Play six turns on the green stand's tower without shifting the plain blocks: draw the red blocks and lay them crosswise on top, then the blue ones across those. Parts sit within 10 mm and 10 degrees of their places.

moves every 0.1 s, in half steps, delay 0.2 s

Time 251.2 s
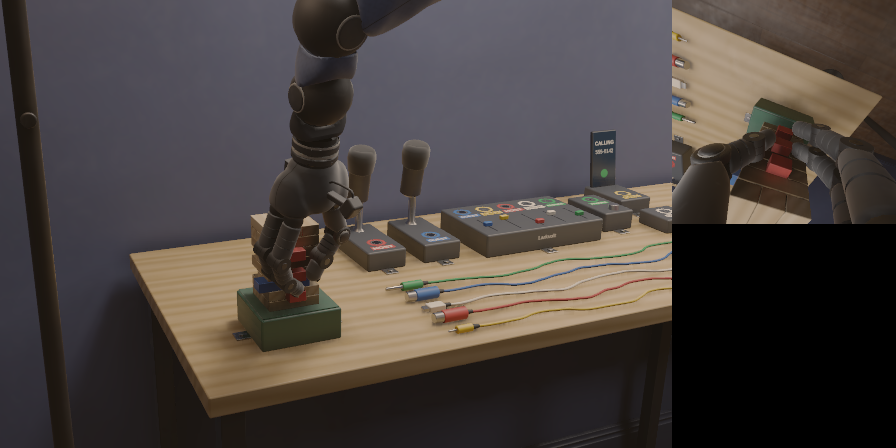C518 R491608516490597524424508435020t500478676i515520678m485521678e591470522

hold
R503496496
R505496493
R507496487
R508496481
R510496478
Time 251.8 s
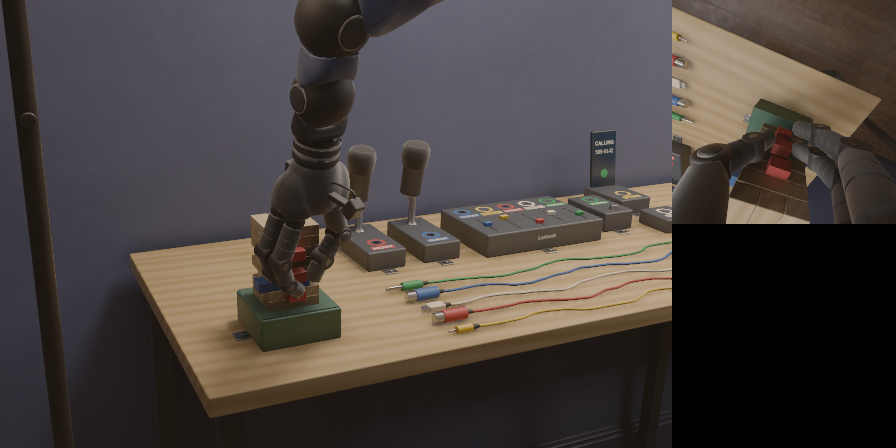C518 R492608514490597524424508435020t500478676i515520678m485521678e591470522

R513496474
R514496470
R514496468
R516496470
R515496474
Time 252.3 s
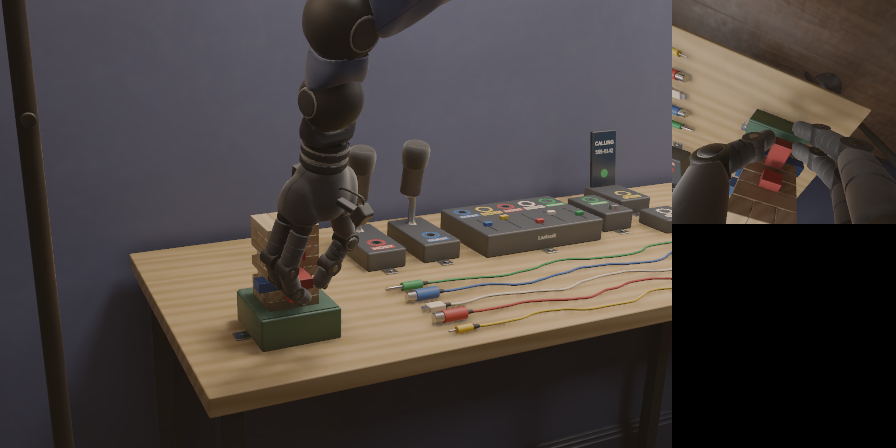C518 R495607507490597524424508435020t500478676i515520678m485521678e591469522

R510496479
R507496485
R504496491
hold
hold
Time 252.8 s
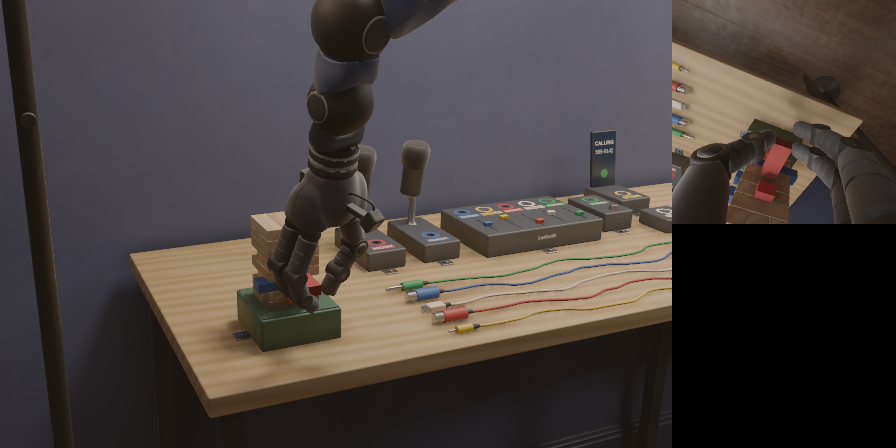C518 R497607503490597524424508435020t500478676i515520678m485521678e591468521

hold
R502498498500498500500t500503499i500498499m500497499
R502498498500496502500t500506498i500495498m500495498
R502498498499494504500t500509497i500493498m500492498
hold
Rm500491497
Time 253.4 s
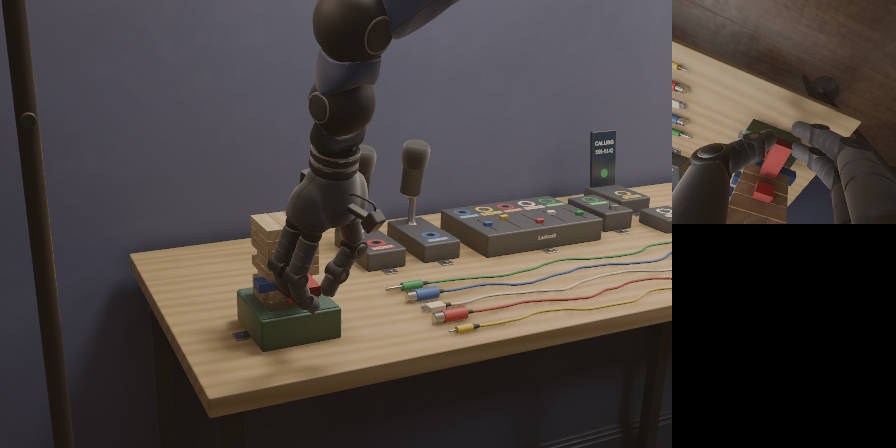C518 R497608503488597523426507433016t500480676i515517676m485521678e592469522

R502496498t500507498i500498500m500490497
hold
hold
R505496497
R505496493t500507498i500499500m500489497
R507496485
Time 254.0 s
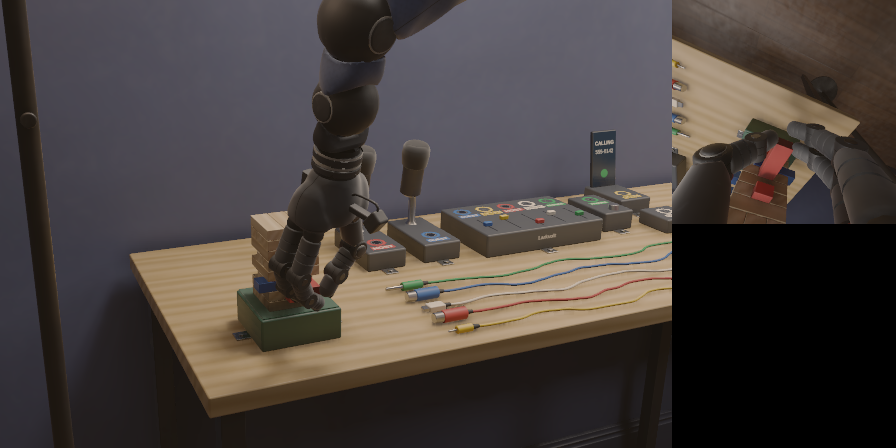C518 R497608503488597523426507433013t500481676i515513676m485521678e593469523

R510496478
R514490466500502500500
R516478460500504500500t500508498i500499500m500488496
R504450466500514500500e492468480
R490424480500524500500e489454470
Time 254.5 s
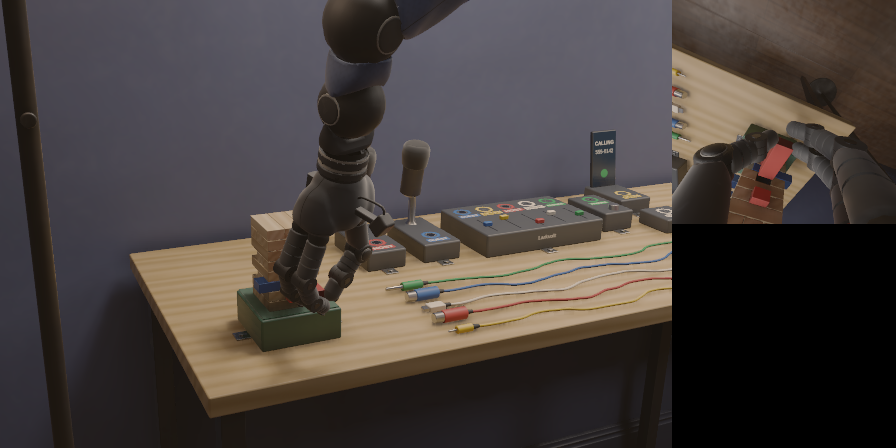C518 R500606496488596523425507434013t500481676i515512676m485521679e592467521

R482406486500530500500t500506498m500489497e488450465
R478400490500532500500t500505498i500501500m500490497e489448461
R477398494500532500500t500504498i500502500m500491497
R476404496500532498500
R469422500500534498500t500503499i500502501
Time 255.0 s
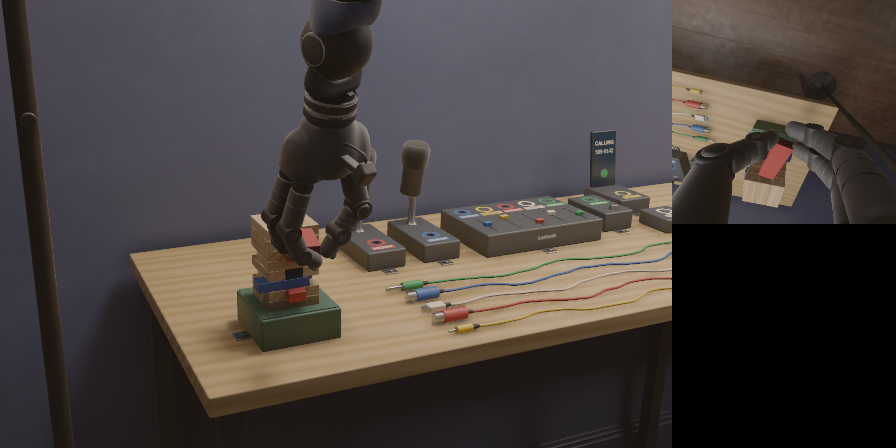C518 R495582493494596526410506457013t500481677i515512676m485521679e590452511

R460446505502536500500t500505498i500500501m500490496
R455468510502536500500t500508497i500498499m500489496
R453482514502536498500i500498499
R452492517502536498500
R454496520502536500500i500499500m500489497
